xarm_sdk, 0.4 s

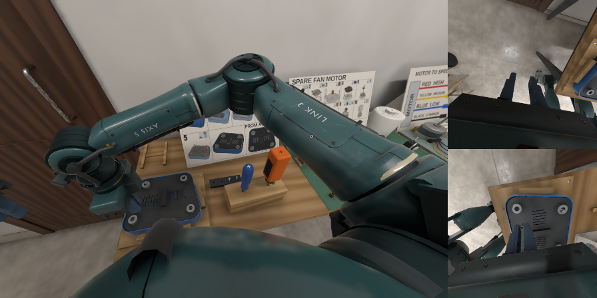R 337 135 121, 0 -1 -100, 100 -6 0, 8. L 399 403 145, 0 1 -100, -12 -99 -1, 27. Base. Head -19 46. Camera 105 -27 501, 66 -23 -72, -33 -94 0
right.set_servo_cartesian([336.8, 135.3, 121.3, 179.9, 0.4, 86.8])
right.set_gripper_position(60)
left.set_servo_cartesian([398.6, 402.5, 144.8, -179.6, 0.2, -7.1])
left.set_gripper_position(210)
base.move(0.0, 0.0, 0.0)
head.move(-19.3, 45.8)

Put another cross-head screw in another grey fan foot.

right.set_servo_cartesian([331.5, 162.2, 107.7, 179.7, 0.1, 86.8])
right.set_gripper_position(0)
left.set_servo_cartesian([398.3, 402.4, 144.5, -179.6, 0.2, -7.1])
base.move(-0.2, -0.1, 0.0)
head.move(-19.2, 45.7)
